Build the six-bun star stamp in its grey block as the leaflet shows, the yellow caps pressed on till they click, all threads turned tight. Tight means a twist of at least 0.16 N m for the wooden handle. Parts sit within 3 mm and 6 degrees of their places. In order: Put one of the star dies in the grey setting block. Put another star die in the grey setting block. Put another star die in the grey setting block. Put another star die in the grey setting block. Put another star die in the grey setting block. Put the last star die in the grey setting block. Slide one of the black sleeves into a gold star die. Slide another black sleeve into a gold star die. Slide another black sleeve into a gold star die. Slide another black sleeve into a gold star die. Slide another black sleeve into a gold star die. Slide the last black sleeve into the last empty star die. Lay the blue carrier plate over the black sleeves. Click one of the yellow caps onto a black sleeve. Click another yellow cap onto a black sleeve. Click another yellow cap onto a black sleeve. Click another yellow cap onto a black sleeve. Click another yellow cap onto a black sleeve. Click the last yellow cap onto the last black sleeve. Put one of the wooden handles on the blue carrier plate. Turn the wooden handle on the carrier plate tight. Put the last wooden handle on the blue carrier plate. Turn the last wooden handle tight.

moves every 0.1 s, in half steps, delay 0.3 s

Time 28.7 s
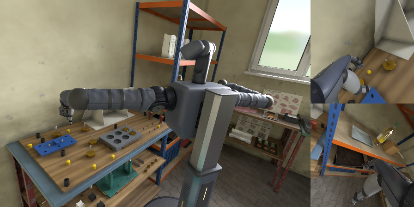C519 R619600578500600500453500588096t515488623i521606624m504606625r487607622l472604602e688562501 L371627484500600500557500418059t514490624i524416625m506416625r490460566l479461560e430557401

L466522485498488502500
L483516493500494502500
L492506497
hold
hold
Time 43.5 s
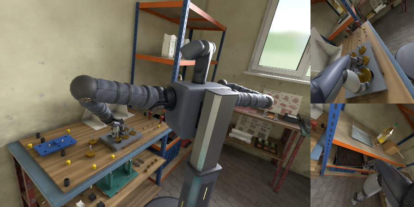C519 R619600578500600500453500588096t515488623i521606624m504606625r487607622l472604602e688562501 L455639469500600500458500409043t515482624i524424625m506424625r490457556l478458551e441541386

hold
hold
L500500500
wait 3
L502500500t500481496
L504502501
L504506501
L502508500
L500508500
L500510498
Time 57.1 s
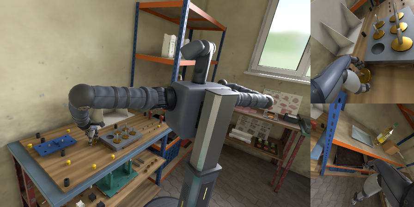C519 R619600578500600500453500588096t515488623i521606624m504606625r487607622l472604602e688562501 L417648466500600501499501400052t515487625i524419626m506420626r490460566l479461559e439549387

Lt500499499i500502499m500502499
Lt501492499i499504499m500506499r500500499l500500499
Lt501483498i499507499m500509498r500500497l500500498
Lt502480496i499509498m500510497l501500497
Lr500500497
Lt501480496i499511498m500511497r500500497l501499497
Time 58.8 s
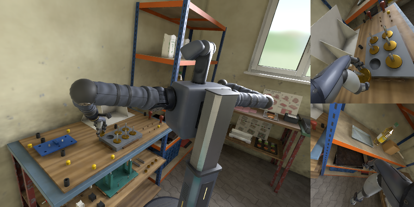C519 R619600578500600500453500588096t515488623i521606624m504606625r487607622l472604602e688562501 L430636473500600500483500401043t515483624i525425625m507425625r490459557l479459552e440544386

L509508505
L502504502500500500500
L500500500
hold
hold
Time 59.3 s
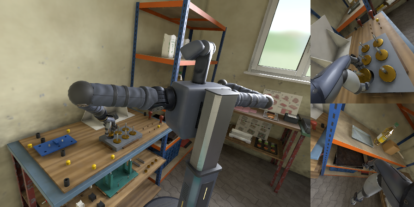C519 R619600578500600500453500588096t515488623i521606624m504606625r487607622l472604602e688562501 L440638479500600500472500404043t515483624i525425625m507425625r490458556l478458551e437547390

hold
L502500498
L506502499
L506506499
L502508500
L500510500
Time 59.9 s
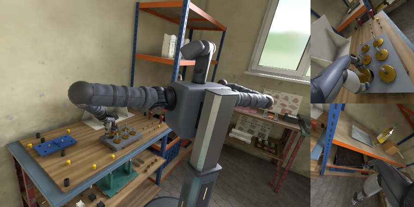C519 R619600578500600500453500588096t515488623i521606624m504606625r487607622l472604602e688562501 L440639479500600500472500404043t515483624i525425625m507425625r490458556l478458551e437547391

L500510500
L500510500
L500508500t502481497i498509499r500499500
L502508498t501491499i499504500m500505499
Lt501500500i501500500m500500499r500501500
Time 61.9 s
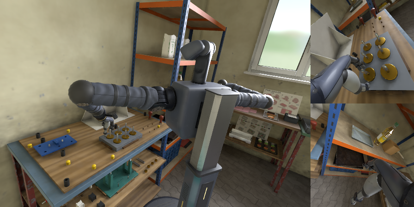C519 R619600578500600500453500588096t515488623i521606624m504606625r487607622l472604602e688562501 L436637478500600500477500403045t515484624i524424626m507424625r490460566l478461559e438546389

L432496423500468500500t501492499i499505499m500504499r500500499l501500499
L439494418500468500500t500498500i500501500m500501500r500500501l501500500
L439494418500470500500i500499500
L435494420498472500500t499503500r500500501
L432498425498472500500
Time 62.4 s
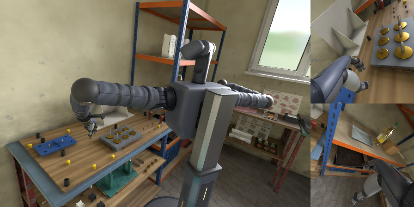C519 R619600578500600500453500588096t515488623i521606624m504606625r487607622l472604602e688562501 L415636463500600500507500400034t515478624i524429625m507428625r490460566l479461559e444542382

L432500429500472500500t500501500m500499500
L436506438500476502500
L447514450498482502500
L464522467498488500500
L481524481500492500500
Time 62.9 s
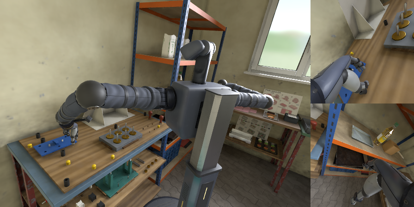C519 R619600578500600500453500588096t515488623i521606624m504606625r487607622l472604602e688562501 L397635442501600500534500406035t515478624i524428625m507429625r490460566l479461560e451542374

L491518493
hold
hold
hold
hold
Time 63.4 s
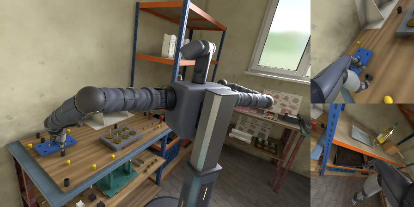C519 R619600578500600500453500588096t515488623i521606624m504606625r487607622l472604602e688562501 L389640433500600500544500410035t515478624i524428625m507428625r490460566l479461560e451547374

L500520500
L500538498t500497500i500502500m500503500
L498540500t500495500m500502500r500500499
L500534500t500497500i500503500m500503500
L502520500t500496500i500505500m500505500
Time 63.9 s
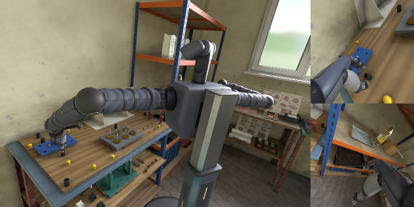C519 R619600578500600500453500588096t515488623i521606624m504606625r487607622l472604602e688562501 L389643433500600500543500410035t515478624i524428625m507428625r490460566l479461560e450548374

Lt500496500i500505500
Lt500496500i500505500m500505500
L500498500500498500500t500496500i500505500m500505500
Lt500496500i500505500m500505500
Lt500496500i500505500m500505500
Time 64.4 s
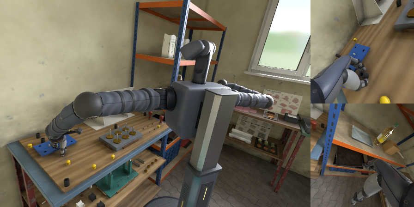C519 R619600578500600500453500588096t515488623i521606624m504606625r487607622l472604602e688562501 L389649433500600500543500410024t515473624i524434625m507434625r490460566l479461560e448552375

Lt500499500i500501500m499500500
Lt500493498i499503499m499502499l500500499
Lt501486495i499506497m500505497r500500497l500500497
Lt502482494i498509497m500508496
Lt502484495r500500497l501500497
L500496500i498510497r500500497l501499498
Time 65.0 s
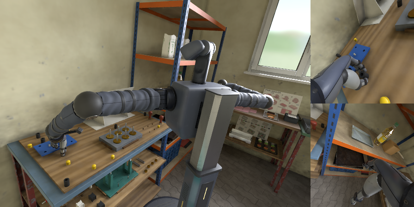C519 R619600578500600500453500588096t515488623i521606624m504606625r487607622l472604602e688562501 L389648433500600500544500410016t515470625i524439626m506438625r490460566l479461559e448552375

L500480500t501485495l501499498
L502466500500502500500t501487496i499509497m500506498r500500497l500500498
L509460507500506502500l500500498
L521462519500510500500r500499497l500500498
L543464539500518500500l500499498
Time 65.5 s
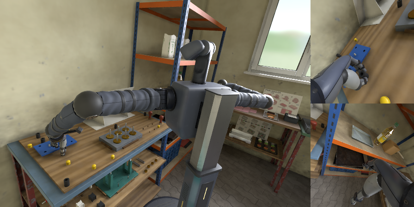C519 R619600578500600500453500588096t515488623i521606624m504606625r487607622l472604602e688562501 L389647433500600500544500410013t515468624i524439626m506440624r490460561l479460555e449551375

L562464558500528500500e504472503
L575466568500532500500r500499498l500499499e501470506
L581468568500534498500e497476510
L583468567500536498500t501484495i498509497m499507497r499499499l500499499e497484508
L584470563500536500500r499499499
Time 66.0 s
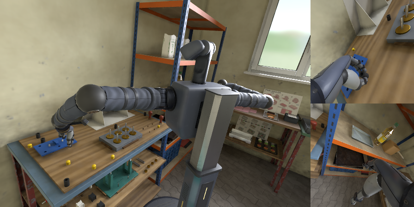C519 R619600577500600500453500588096t515488623i521606624m504606625r487607622l472604602e688562501 L397637441499600500531500405014t515468624i524439625m506439625r490459558l479459552e451544374

L584470559500536500500
L589470555500536498500i498510497r500499499
L594472550502536498500
L595476544502536498500
L595482542500538500500
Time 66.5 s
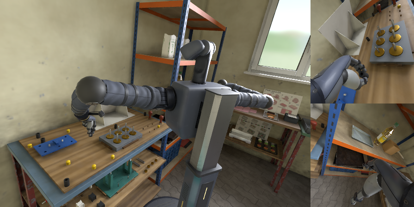C519 R619600578500600500453500588096t515488623i521606624m504606625r487607622l472604602e688562501 L420628459499600499498499400013t515468624i524439625m506440625r490458556l478458551e450539376

L593488544500538500500
L590494548500538498500
L584498547500536498500
L575504543500532498500
L562510535500526500500
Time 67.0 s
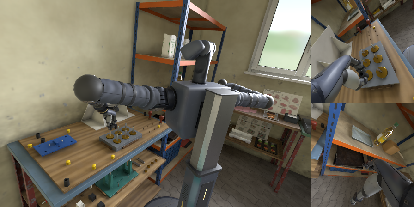C519 R619600577500600500453500588096t515488623i521606624m504606625r487607622l472604602e688562501 L446622472499600500464500407013t515468624i524439626m506440625r490457556l478458551e446539380

L541514522500518500500
L524516514500510498500
hold
L502504502
L500500500502500500500
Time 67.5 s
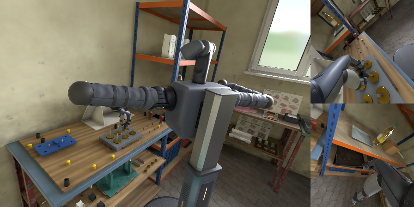C519 R619600578500600500453500588096t515488623i521606624m504606625r487607622l472604602e688562501 L464624482499600500440499420013t515468624i524439626m506440625r490457556l478458551e436548391

hold
hold
hold
L500502500
L502504498
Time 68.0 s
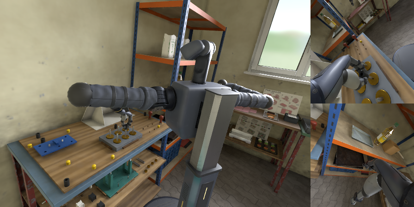C519 R619600578500600500453500588096t515488623i521606624m504606625r487607622l472604602e688562501 L465625483500600501439500421013t515468624i524439626m506440625r490457556l478458551e435549393

L502508498
L502510500
L500512500
L500512500
L500510500
L500510500
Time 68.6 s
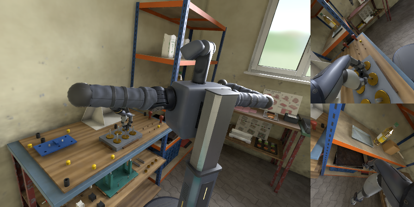C519 R619600578500600500453500588096t515488623i521606624m504606625r487607622l472604602e688562501 L465627483500600501439501421013t515468624i524439626m506440625r490457556l478458551e435549393

L500512500
L500512500t500485495m501506498
L500510500
L500510500
L500512498
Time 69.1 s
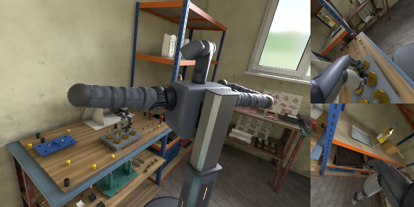C519 R619600578500600500453500588096t515488623i521606624m504606625r487607622l472604602e688562501 L465630483500600501439501421013t515468624i524439626m506440625r490457556l478458551e434550394

L500512500t501487496i499509497m499505498
L500512500t501490497i499507497m499504498
L500510500
L500510500
L500510500t502489497
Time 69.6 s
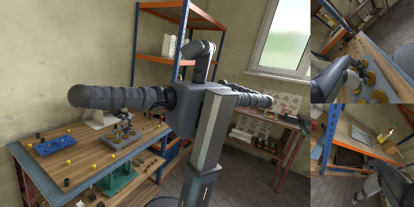C519 R619600578500600500453500588096t515488623i521606624m504606625r487607622l472604602e688562501 L465633483500600501439501421014t514468624i524440626m506439625r490457556l478458551e433552395

L500512500
L500512500
L500512500
L500510500m500504499
L500510500t501495499i499503499m500502499
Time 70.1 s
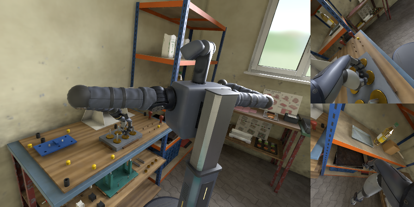C519 R619600578500600500453500588096t515488623i521606624m504606625r487607622l472604602e688562501 L465637483500600501439501421014t514468624i524440625m506439625r490457556l478458551e433553396

L500510500t500501500i500499500m500499500
L500508500t500502500i500498500m500498500
Lt500503500i500497500m500497500
Lt500503500i500496500m500496500
Lt500504500i500496500m500495500r500502502l500501502
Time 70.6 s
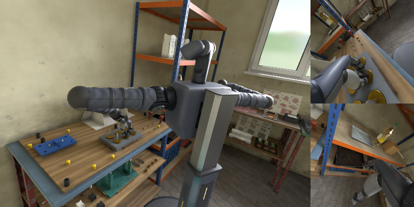C519 R619600578500600500453500588096t515488623i521606624m504606625r487607622l472604602e688562501 L465639483500600501439501421016t514469624i524439625m506439625r490457556l478458551e432554397

Li500496500r500501503l500501503
Lt501502500r500502507l501502506
L500484500m500499500l500501504
L500462498t501502500i500497500m500497500l500500503
L497442493500498500500t500504500i500496500m500496500r500500502l500500502
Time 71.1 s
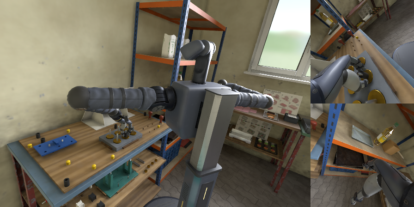C519 R619600578500600500453500588096t515488623i521606624m504606625r487607622l472604602e688562501 L465640483500600501439501421027t514474624i524433625m506433625r490459558l478459553e432554397

L492434483t500503500r500500502
L476444456500494500500r500500502
L458460427498488500500r500500502l501500501
L447478409498484500500
L443490403500484500500e584462423
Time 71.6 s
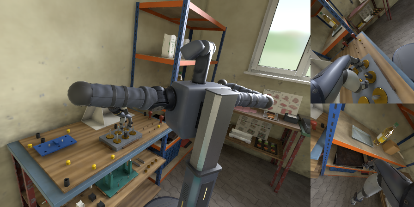C519 R619600578500600500453500588096t515488623i521606624m504606625r487607622l472604602e688562501 L464627480500600501440501420034t515478624i524428625m506429625r490460564l478460558e436548392

L443500403500484500500l500501501
L443506405500484500500
L441514406498482500500
L441520408498482500500
L440528410498482500500
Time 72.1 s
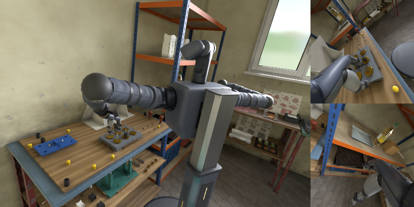C519 R619600577500600500453500588096t515488623i521606624m504606625r487607622l472604602e688562501 L450623455500600501452500412035t515478624i524428625m506428625r490460566l479461559e456535373

L440536414498480500500
L444538411498478500500
L451534406498476500500
L458526401498478502500e531512482
L462516397500480502500e531510484
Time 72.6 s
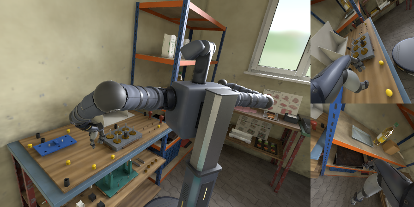C519 R619600578500600500453500588096t515488623i521606624m504606625r487607622l472604602e688562501 L434630430500600500469500405035t515478624i524428625m506428625r490460566l479461560e469538363

L464510398500480500500e526516486
L466510398498480500500
L469512407498484500500
L475514422498486500500
L484516445498490500500
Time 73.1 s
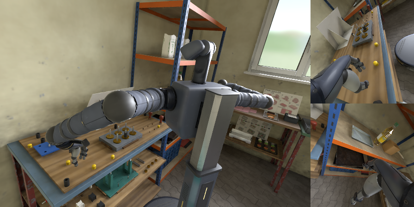C519 R619600578500600500453500588096t515488623i521606624m504606625r487607622l472604602e688562501 L423636403500600500489500401035t515478624i524428625m506428625r490460566l479461560e477543359

L491518466498494500500
L494512485
hold
L500502500500500502500
hold
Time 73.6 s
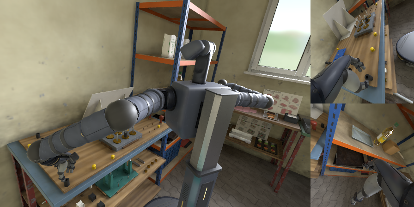C519 R619600578500600500453500588096t515488623i521606624m504606625r487607622l472604602e688562501 L418640386501600500499500400035t515478624i524428625m506428625r490460566l479461560e479549357

hold
L500518500
L500536500t500498500i500503500m500502500
L498540500t500496500i500501500
L500532500t500498500i500502500m500502500e490516503
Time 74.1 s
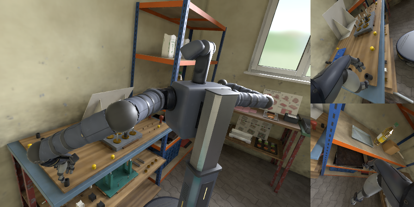C519 R619600578500600500453500588096t515488623i521606624m504606625r487607622l472604602e688562500 L418641386500600500499500400035t515478624i524428625m506428625r490460566l479461560e479549357

L500518500t500496500i500504500m500504500e492506503
Lm500504500
Lt500496500i500504500m500504500
Lt500497500i500504500m500504500
Lt500497500i500504500m500504500
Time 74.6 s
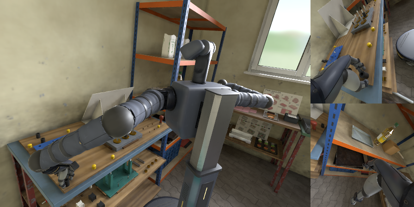C519 R619600578500600500453500588096t515488623i521606624m504606625r487607622l472604602e688562500 L418649386500600500499500400027t515474624i524432625m506432625r490460566l479461560e477554357

Lt500497500i500504500m500504500
Lt500497500i500504500m500504500
Lt500501500i500504500m500502500
Lt500498500i500501500
Lt501491498i499503499m500503499r500500499l500499499
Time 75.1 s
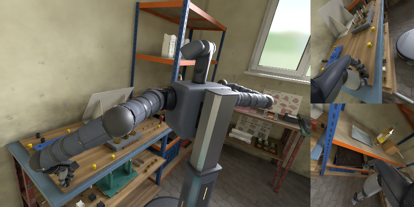C519 R619600578500600500453500588096t515488623i521606624m504606625r487607622l472604602e688562501 L418648386500600500499500400018t515470624i524437625m506437625r490460566l479461560e477554357

L500498500t501486496i499503498m500505497r500500497l501500497
L502484500500498498500t501489497m500504498l501499497
L502466502t501490497i499505499m500505498r500500497
L504458513500502500500i499505499r500500497l501500498
L508460529500508500500m500506498l500500498
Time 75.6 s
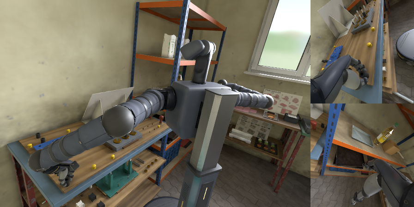C519 R619600578500600500453500588096t515488623i521606624m504606625r487607622l472604602e688562501 L418648386500600500499500400014t515468624i524439625m506439625r490460564l479461558e477554357

L514468559500514500500t500490497r500500497l500500498
L518476584500518500500e484472510
L522482596502522500500i499505498r500499497l500499498e474476514
L524484600502522500500
L528484599500522498500t501489497r500499498l500499498
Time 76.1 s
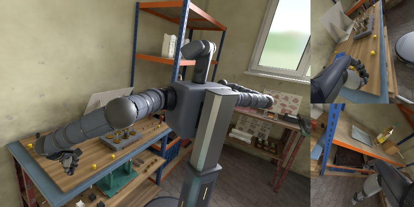C519 R619600577500600500453500588096t515488623i521606624m504606625r487607622l472604602e688562501 L420638396500600499492499400014t515468624i524439625m506439625r490460560l479460554e478547357

L530482597500522498500i499505498r500499498l500499498
L532478596502520500500t501488496m499507497
L537474592502516500500i499506498r499499499
L539472591500514500500t502488496r499498499
L539470593500514500500t502488496m500507497
